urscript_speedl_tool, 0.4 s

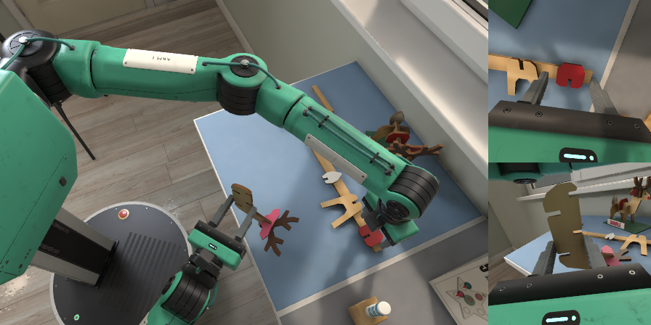R -44 670 255, 50 1 86, 86 -1 -50, 45. L 258 749 225, 1 100 0, 39 -1 -92, 67. Base. Camera 798, -5 88 48, 100 6 0

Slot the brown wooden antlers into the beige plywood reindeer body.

speedl(in_tool([0.000, 0.000, 0.000, 0.00, 0.00, 0.00]), a=5) # right
rq_move(173) # right
speedl(in_tool([-0.011, 0.002, 0.023, 0.00, 0.00, 0.02]), a=5) # left
rq_move(101) # left
set_base([0.000, 0.000, 0.000])
